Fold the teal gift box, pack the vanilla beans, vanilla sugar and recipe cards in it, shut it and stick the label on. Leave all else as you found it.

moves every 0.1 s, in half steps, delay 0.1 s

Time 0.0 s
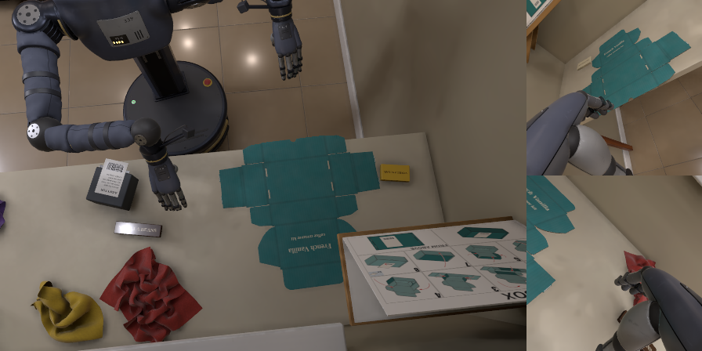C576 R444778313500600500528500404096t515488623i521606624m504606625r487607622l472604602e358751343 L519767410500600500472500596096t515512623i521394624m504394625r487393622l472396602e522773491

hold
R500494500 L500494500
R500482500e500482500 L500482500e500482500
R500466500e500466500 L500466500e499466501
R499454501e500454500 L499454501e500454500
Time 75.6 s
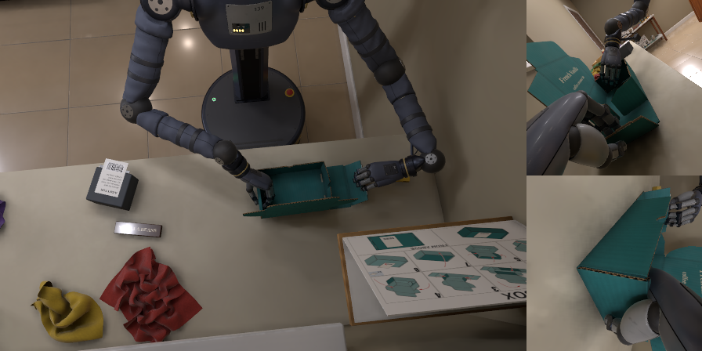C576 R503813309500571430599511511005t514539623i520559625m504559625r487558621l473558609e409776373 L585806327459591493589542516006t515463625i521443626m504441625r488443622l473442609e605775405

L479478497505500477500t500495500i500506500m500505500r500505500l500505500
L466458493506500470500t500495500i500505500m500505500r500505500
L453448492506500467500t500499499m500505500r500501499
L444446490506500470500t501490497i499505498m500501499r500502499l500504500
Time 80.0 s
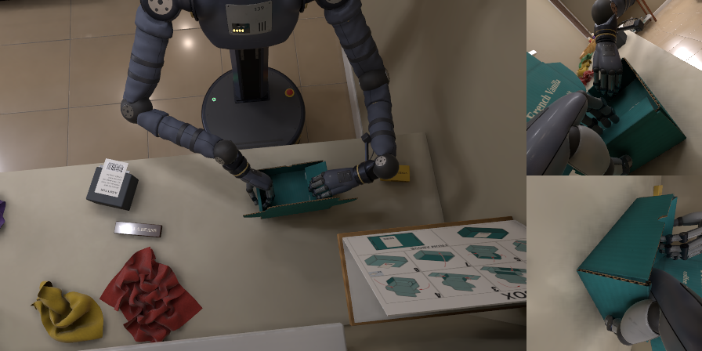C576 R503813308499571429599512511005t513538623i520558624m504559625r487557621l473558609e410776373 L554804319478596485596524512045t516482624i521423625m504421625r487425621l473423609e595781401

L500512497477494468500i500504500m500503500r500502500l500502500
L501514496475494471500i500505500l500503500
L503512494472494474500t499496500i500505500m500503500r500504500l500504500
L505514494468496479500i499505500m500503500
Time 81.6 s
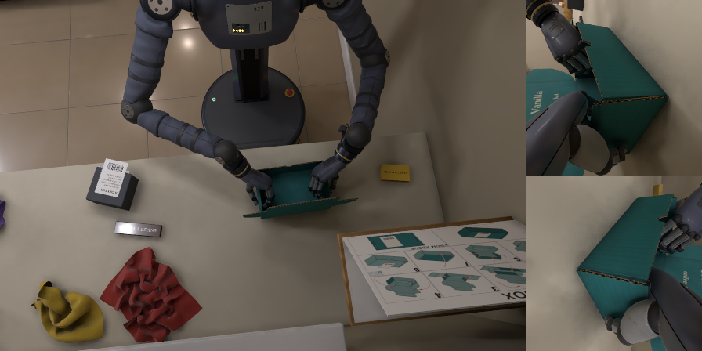C576 R503813308499571430599512510005t513539623i520558625m504559625r487558621l473558609e410776373 L556809316513574434599498517022t515468623i521430626m504433625r487435621l473433609e599788422

Lt501489497i500511498m500503499r500502500l500502500
Lt501488496i500512497m500503499
Rt501518493i500489496m500498499 Lt501487496i499513497m500503499r500502500l500502500
R500504500t503527487i500484494m500495498r501497499 L506504497496500499500t502486496i499513497
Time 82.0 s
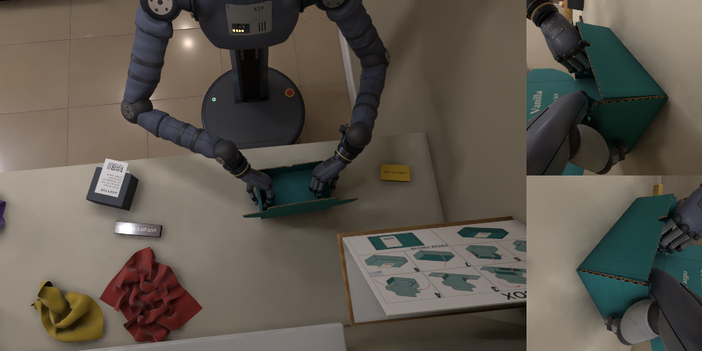C576 R503813308499571429599512510005t513539623i520558625m504559625r487558621l473558609e410776373 L557810316513575435599498517019t515467623i521431626m504434624r487438621l473435609e599788422

R500506500499496499500t504530485i500483493m500494498 L510506495491498498500t502485495m500504499
Rt504531484i500481492m500493497 L513506495491498498500t502485495i500514496
L510506495t503485495i500516496m500506499r500503499l500501500
R500508500 Lt503485495i499517495m500507498r501504499
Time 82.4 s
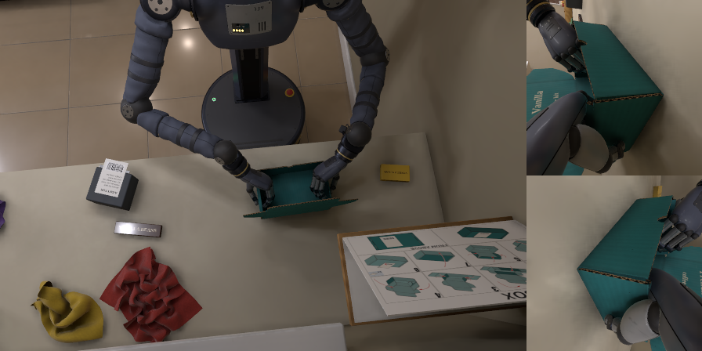C576 R503813308499571429599512511004t514539623i522558625m504558624r488557621l473558609e410776373 L558810316514571431598498517015t514463622i522432625m504434625r487437622l473436609e599788424

R499508501499498499500m501494498 L504504496t504485495r501505498
Lt504484494i499517495m501507498l499501500
Lt504483493
Lt505481493i499518495m501507498
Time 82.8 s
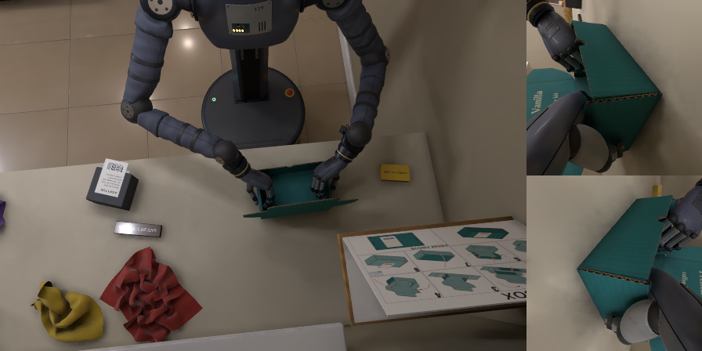C576 R503813308499570429599511510004t514539623i522558625m504558625r488557621l473558609e410776373 L558810316514571431598498517013t514463622i522434625m504435625r488438621l472437609e599788424

hold
Lt505479491i498519494m500508497l500501500
Lt505478491i498520494m500509497l500502500
Lt506477490i498520493m500510496
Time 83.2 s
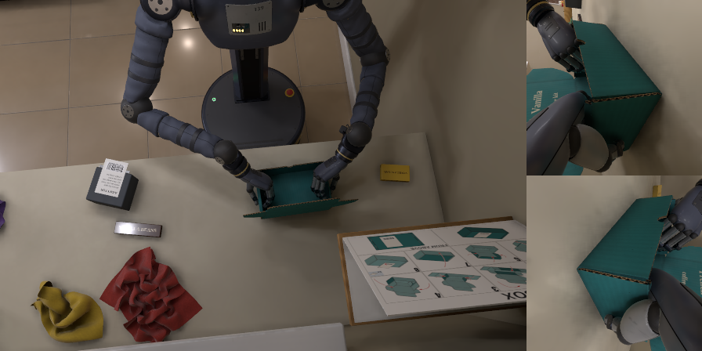C576 R503813308500570429599511510004t514539623i522558625m504558625r488557621l473558609e410776373 L558810316514571431598498517012t514462622i521434626m505436625r488439621l472438609e599788424

Lt506476489i499521493r500505498
Lt507475488m500510496l500501500
hold
hold
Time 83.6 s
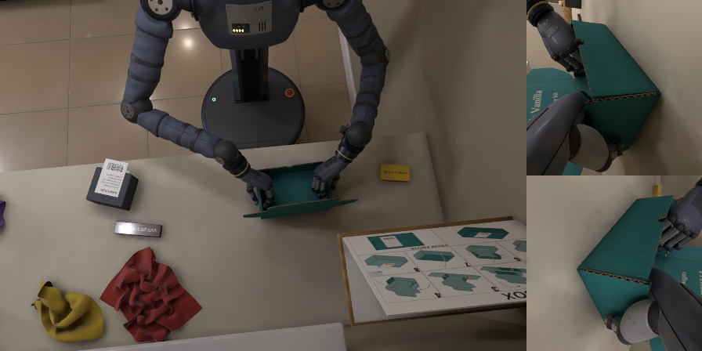C576 R503813308499570429599511510004t514539623i522558625m504558625r488557621l473558609e410776373 L558810316514571431598498517010t514461622i522436626m504437625r488439621l472440609e599788424

hold
L498502496503500500500t507479491i498519493m500509497
L497502494507500501500t506482493i498517494m500508497r500504499
L494504495516498504500t506484494i498516495m500507497r500503499
L493508493521498503500t506485495i498514496m500506498
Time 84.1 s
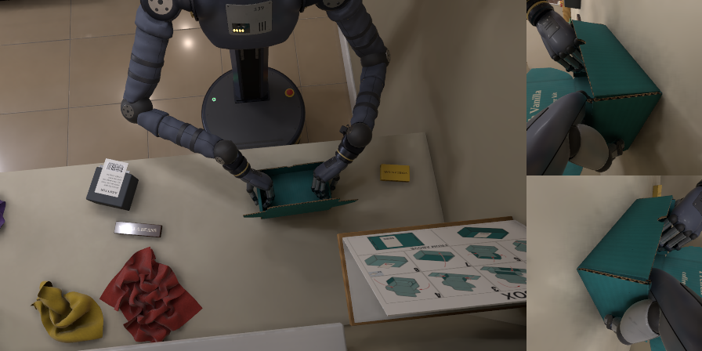C576 R503813308499570429599511510004t514539623i522558625m504558625r488557621l473558609e410776373 L558810316514574434598497517010t514462622i522436626m504437625r487440621l472440609e599787421

L494512492524500503500t506486495i499512496m500505498
L495516493524500503500t506487496i500510497m500503499r500500501
L497518494521500503500t506488496i500508497
L498520496514500502500t506484494i500509497
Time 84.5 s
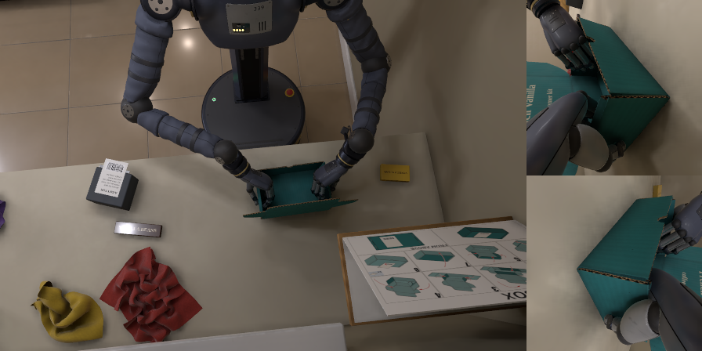C576 R503813308499570429599511510004t514539623i522558625m504558625r488557621l473558609e410776373 L557811315512583446598496517011t515465623i521439625m504439624r487440621l472440609e598786415

L499518499509500502500t506473488i499514495m500505499r501503499
L500514500t506470486i499514495m500506498r501504499
L501514501l500501500
L501512501i500513495
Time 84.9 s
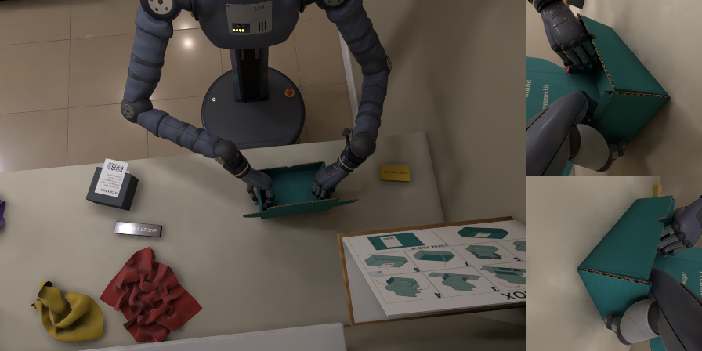C576 R503813308499570429599511510004t514539623i522558625m504558625r488557621l473558609e410776373 L558812315511585449598497517006t515462622i520441624m504441624r488441621l472440609e598785414

L500512500503500500500m500506498r500504499
L500512500r500505498
hold
hold
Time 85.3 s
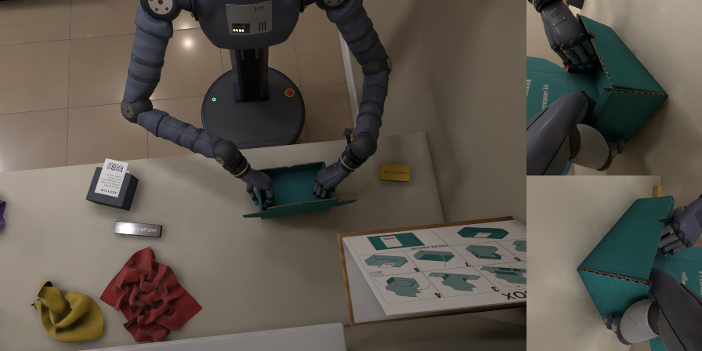C576 R503813308499570429599511510004t514539623i522558625m504558625r488557621l473558609e410776373 L559812315511585449599497517004t515460622i521442624m504441624r488441621l472441609e599785414

hold
L499512501491500498500t507479490i500511496m501505498r500504499
L499514504479500497500t506482492i500510497m501504498
Rt504532483m500494497 L499520504473500497500t506484494i500508498m501503499
L499526504476498497500t506485495m500503499
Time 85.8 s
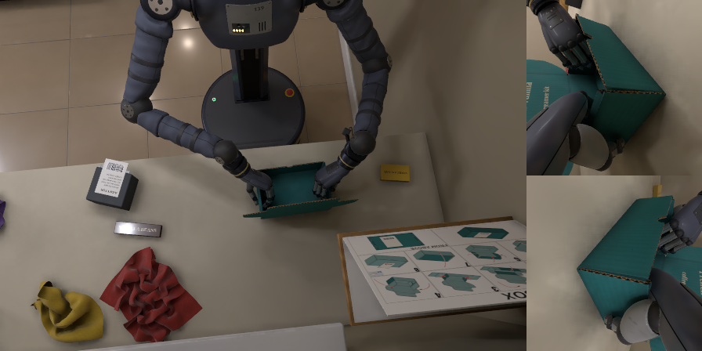C576 R503813308499570429599511510004t514539623i522558625m504558625r488557621l473558609e410776373 L559812315513579440599497517004t515460622i521441624m504440624r487441622l472441609e599787420

L500532503481498497500t506486495i499507498r501505498
L500534503489500498500l501502500
L500540503t501486494i499508497m500502499r501503499l501501500
L501544501
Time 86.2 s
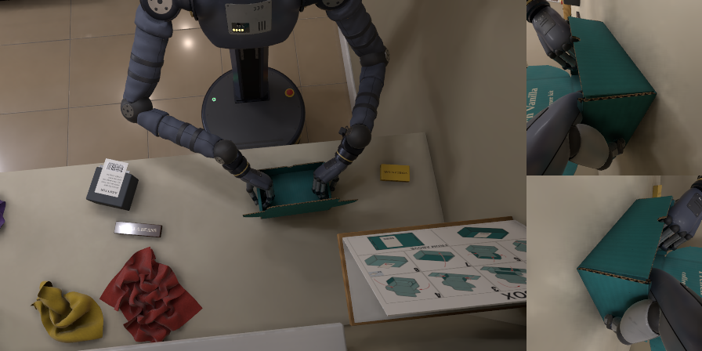C576 R503813308499570429599511510004t514539623i522558625m504558625r488557621l473558609e410776373 L558812315514572432598498519005t516461622i520442624m504441624r487441622l472441609e598788423

L501544501t502487495
hold
Li500507498
hold
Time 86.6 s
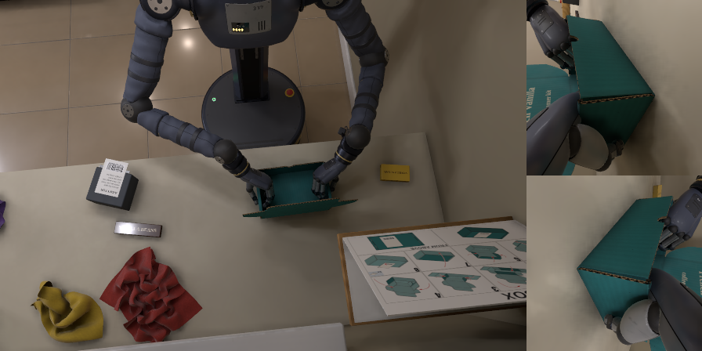C576 R503813308499570429599511510004t514539623i522558625m504558625r488557621l473558609e410776373 L558813315515573433598498519005t513462622i520442624m504441624r488441622l473441609e598788423

L503530500
L503522500
L503512500e495506514
L501506501
L501506501t503486495i500508497m500503499l500501500
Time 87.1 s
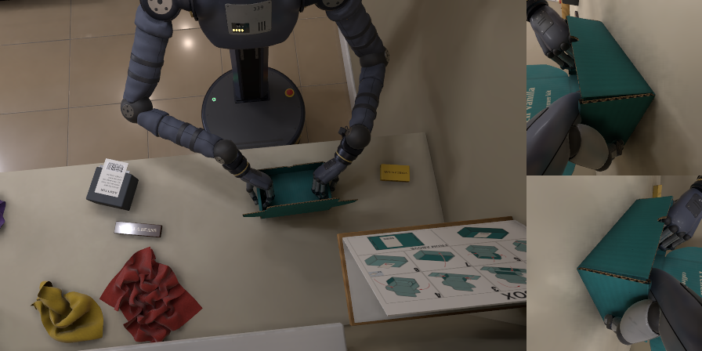C576 R503813308499570429599511510004t514539623i522558625m504558625r488557621l473558609e410776373 L558813315515573433598497519005t514461622i520442625m504440624r488441622l473441609e598789423

hold
hold
R500504500t502517493i499490496m500497499r500499500 L501504499t501493498i500504499m500502500r500501499
R500500500t500499500i500499500m500499500r500499500 L501500499t500500499i499500500m500499500r500499500l500499500
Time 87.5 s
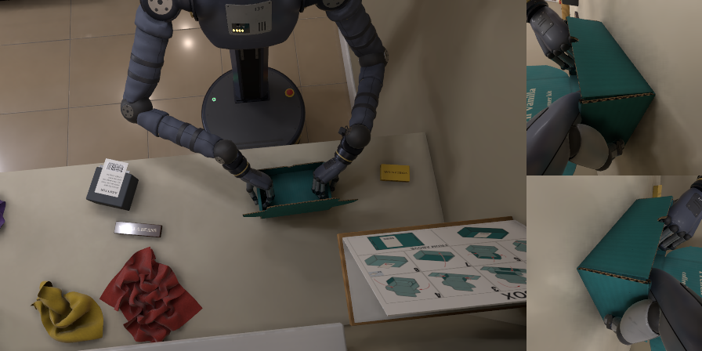C576 R503813308499570429599512510004t514539623i522558625m504558625r488557621l473558609e410776373 L558813315515572432598497518005t514462622i521442625m504441624r488441622l473441609e598789424

R500494500t500499500i500501500m500501500r500502500l500502500 L503494500t500501500i500498500m500498500r500498500l500498500
R499484499t500498500i500503500m500503500r500503500l500503500 L503484500t500502500i500497500m500497500r500497500l500497500
R499464499t500497500i500504500m500504500r500505500l500505500 L500464500t500503500i500496500m500496500r500496500l500496500
R500444500t500491500i500508500m500508500r500509500l500509500 L497444500t500507501i500495500m500495500r500493500l500492500
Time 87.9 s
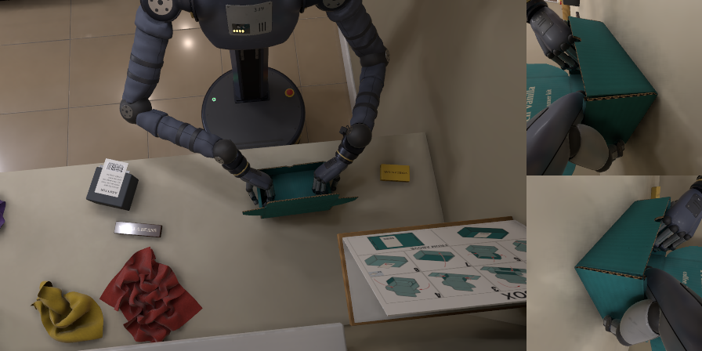C576 R503809308500570429599511511010t514536623i522562625m504561625r488560622l473561609e409774372 L559809315515571431598497518011t514464622i521438625m504437624r488438622l473438609e599788423

R501430501t500491501i499508500l500508500 L500432500t500508501i500495500m500495500l500492500
R500430500i499504500m500504500 L500432500m500497501
R500456500l500503500 L500456500t501504501r500499500
R500484500 L500484500t501503501
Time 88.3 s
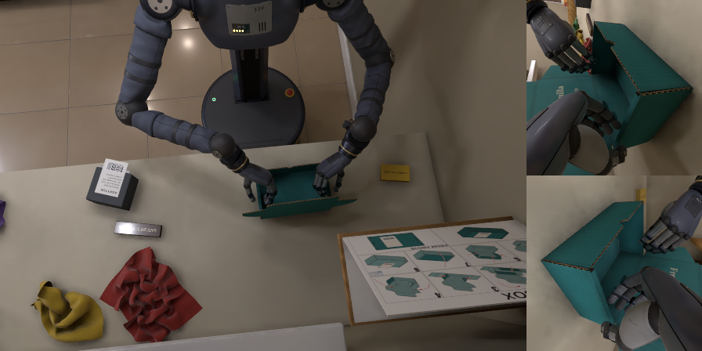C576 R503796308501570429599511512025t514527624i521568625m504567625r488567622l473569609e408770369 L559796315514571431598497518024t514472624i521433625m504433625r488432622l473431609e602785420

R500500500t501499500
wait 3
R499500501
hold
R499500501
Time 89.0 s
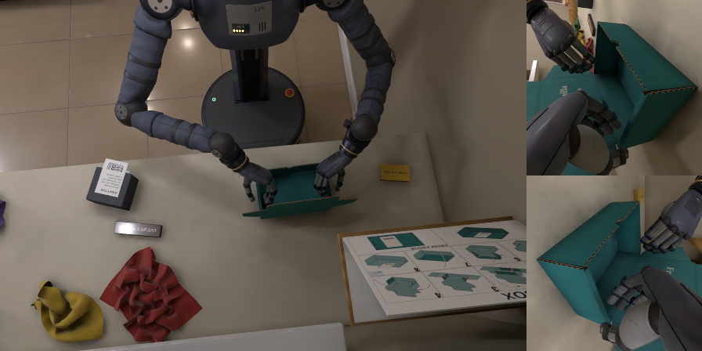C576 R503796309501570429599511512026t515527624i521568625m504567625r488568622l473570609e408770369 L559796315514571431598497518026t515474624i521433625m504433625r488432622l473430609e602784420

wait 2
R480474498504514496500t500495500i500504500m500505500r500505500l500505501 L506492503503490506500t500504500i500495500m500495500r500496500l499495500
R456450495509528487500t500487500i500513500m500514500r500511500l500511500 L514482505509478511500t500513500i500487500m500487500r500489500l499487500e490508502
R427446490512542481500t500487500r500512500l500510500 L527480509514468518500t500521500i500479500m500481500r500485500l500480499
R406458484515552478500r500509500l500508500 L537484510516462521500t500518500i500483500m500483500r500482500l500483499
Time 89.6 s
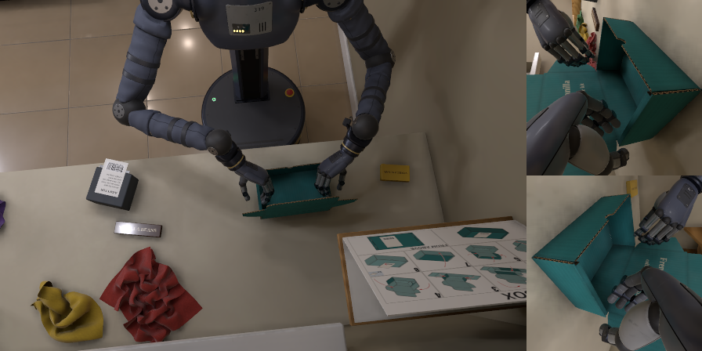C576 R497789308496573432600505498042t515519624i521576625m504576625r488575622l473577609e403769371 L561794316517575436596502528042t515481624i521424625m504424625r488425622l472421610e600786420

R393476478519556477500 L547494511518460522500
R387494472519556477500 L554502512518458522500
R384510470517556475500 L560508511516458521500i500499500
R384518467516556477500 L564510513516458521500m500499500
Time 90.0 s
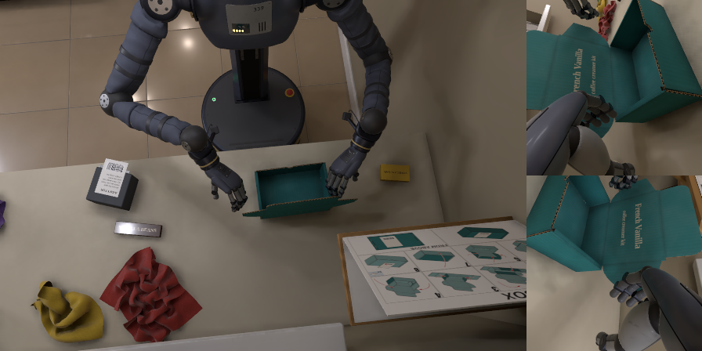C576 R473786303484583447590490458053t515513624i521581625m504581625r488581622l473583609e393769379 L572794319521585452582512556070t515496624i521411625m504411625r488410622l473410609e600787424

R384524467516556477500 L567514513516460521500e495508514
R385528465517556478500 L571518514518460519500e495508512
R387532464517556478500 L573520515519460520500
R387532464516556477500 L574520517518460522500
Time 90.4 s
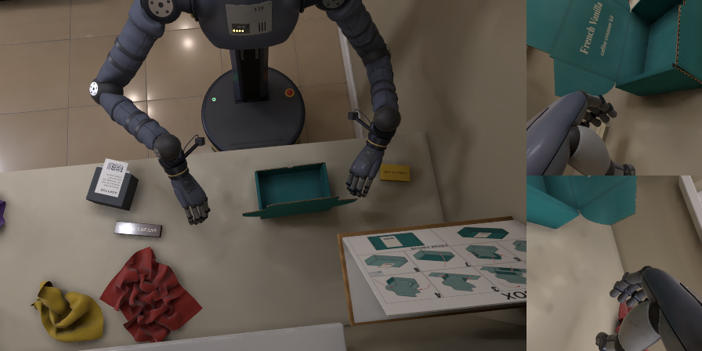C576 R448791297482592466563484424053t515513624i521581625m504581625r488581622l473583609e386770387 L586797323519593469559514579071t515496624i521411625m504410625r488410622l473410609e600788426

R388534465516554477500 L574520519516460521500
R388534465516554477500 L576520521516460521500
R388536468519556477500 L578524525516460521500
R391536471517554478500 L576524524516460518500
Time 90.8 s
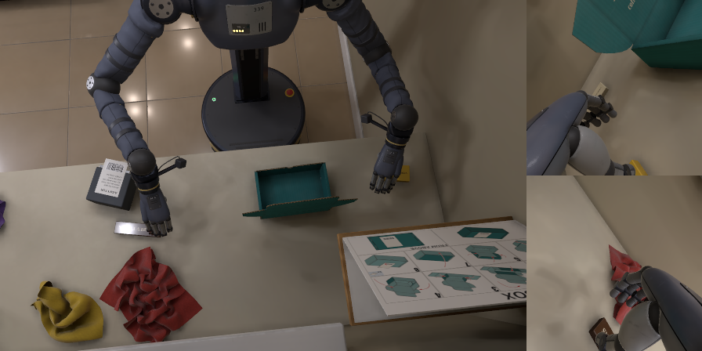C576 R424799290489598484525487404053t515513624i521581625m504581625r488581622l473583609e385770389 L602802328509599486531511594071t515496624i521411625m504410625r488410622l473410609e601788429

R407532477515546481500 L566520523515466516500
R427528485511536485500 L550516519510474512500e500500500
R460516490504520493500 L529510513506486505500
R487504496
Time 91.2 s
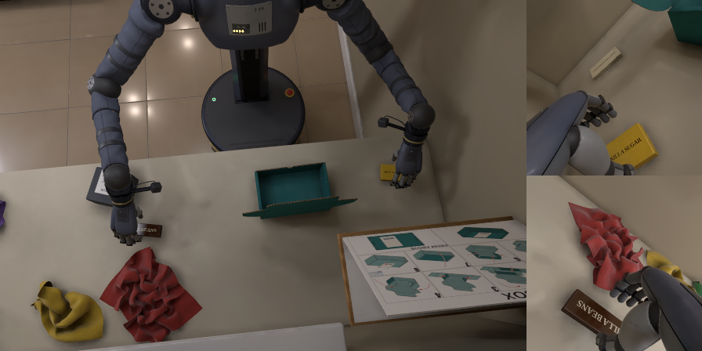C576 R406806286500600497492497400053t515513624i521581625m504581625r488581622l473583609e386770388 L614806333500600496508504600071t515496624i521411625m504410625r488410622l473410609e601788430

L500498500500500500500
hold
R501500501500500500500 L500502500
L500514503
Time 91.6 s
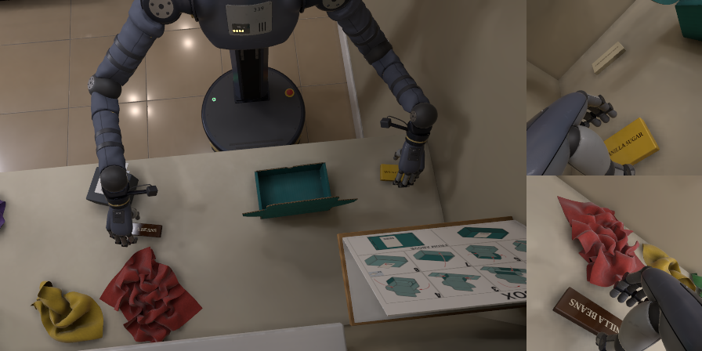C576 R406806285500600496492496400053t515513624i521581625m504581625r488581622l473583609e386770388 L615806333500600496508504600071t515496624i521411625m504410625r488410622l473410609e601787430

R500500500 L500526503500498500500
L500530503
L499530501
L500526500
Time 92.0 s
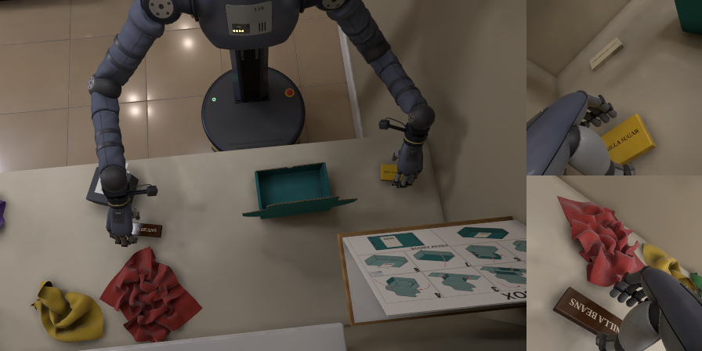C576 R406806285500600496492496400053t515513624i521581625m504581625r488581622l473583609e386770388 L615811333500600496507504600071t515496624i521411625m504410625r488410622l473410609e599789432

L500522500
L501512501
hold
L500500500
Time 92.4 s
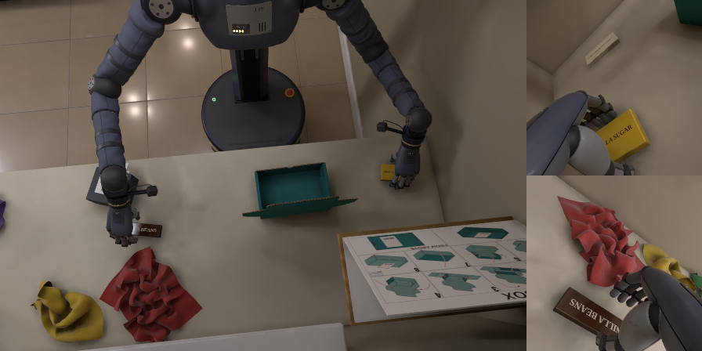C576 R406806285500600496492496400053t515513624i521581625m504581625r488581622l473583609e386770388 L615815333500600496507504600071t515496624i521411625m504410625r488410622l473410609e599790432

Lt500496500i500505500m500504500r500503500l500504500
Lt500488500i500513500m500512500r500511500l500511500
Lt500488500i500513500m500512500r500511500l500510500
Lt500490500i500505500m500506500r500510500l499506499
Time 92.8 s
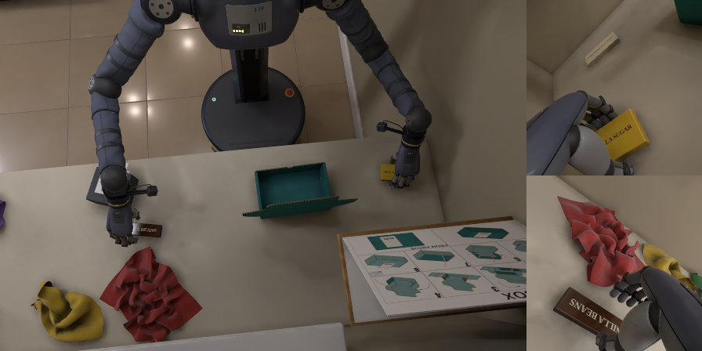C576 R406806285500600496492496400053t515513624i521581625m504581625r488581622l473583609e386770388 L615815333500600496507504600053t515488624i521421625m504420625r488419622l473420610e599790432

Lt500501500r500506500
Lt501496500i500502500r500501500l500503500
Lt501492499i500505499m500502499r500501499
Lt501488499i500506499m500503499r500502499
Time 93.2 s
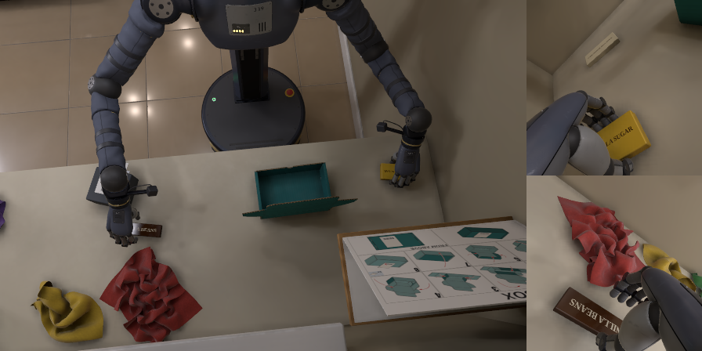C576 R406806285500600496492496400053t515513624i521581625m504581625r488581622l473583609e386770388 L615815333500600496507504600052t515488625i521421625m504421625r487421622l473423609e599790432

hold
L500492500t500488499i500507500m500504500l500502500
L500482500
L500468500
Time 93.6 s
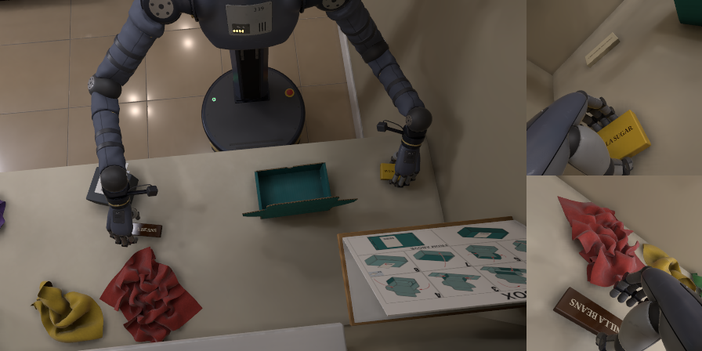C576 R406806285500600496492496400053t515513624i521581625m504581625r488581622l473583609e386770388 L615813333500600497507504600051t515488624i521422625m504422625r487422621l473425609e599789432

L496458499500502500500
L467458494500516500500
L436464490500530500500
L420468489500538500500
